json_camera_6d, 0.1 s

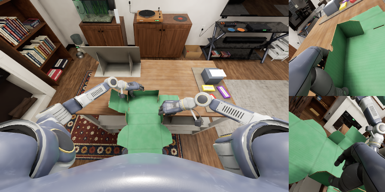R 118 115 597, -22 46 86, -98 -11 -19, 14, tips 15 27 125, 15 68 126, 6 43 74, -10 40 66, -21 40 59. L -50 -16 755, 22 50 83, -89 45 -3, 60, tips 16 -9 124, 21 -85 126, 4 -84 125, -12 -85 122, -27 -87 110. Base. Head 0 60. Camera 1484, 0 -52 -86
{"right": {"position": [0.118, 0.115, 0.597], "rotation": [-0.003, 0.879, -0.477, -0.975, -0.109, -0.193], "gripper": 0.014, "thumb": [0.015, 0.027, 0.125], "index": [0.015, 0.068, 0.126], "middle": [0.006, 0.043, 0.074], "ring": [-0.010, 0.040, 0.066], "little": [-0.021, 0.040, 0.059]}, "left": {"position": [-0.050, -0.016, 0.755], "rotation": [0.393, 0.737, -0.550, -0.892, 0.452, -0.032], "gripper": 0.060, "thumb": [0.016, -0.009, 0.124], "index": [0.021, -0.085, 0.126], "middle": [0.004, -0.084, 0.125], "ring": [-0.012, -0.085, 0.122], "little": [-0.027, -0.087, 0.110]}, "base": [0.000, 0.000, 0.000], "head": [0.001, 1.047]}

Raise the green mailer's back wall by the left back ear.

{"right": {"position": [0.119, 0.123, 0.611], "rotation": [-0.004, 0.883, -0.469, -0.975, -0.108, -0.195], "gripper": 0.005, "thumb": [0.016, 0.035, 0.123], "index": [0.016, 0.059, 0.124], "middle": [0.006, 0.043, 0.072], "ring": [-0.010, 0.041, 0.064], "little": [-0.021, 0.040, 0.058]}, "left": {"position": [-0.048, -0.005, 0.766], "rotation": [0.382, 0.738, -0.556, -0.892, 0.452, -0.012], "gripper": 0.061, "thumb": [0.016, -0.009, 0.125], "index": [0.022, -0.084, 0.126], "middle": [0.004, -0.084, 0.125], "ring": [-0.012, -0.085, 0.122], "little": [-0.027, -0.086, 0.110]}, "base": [0.000, 0.000, 0.000], "head": [0.004, 1.046]}
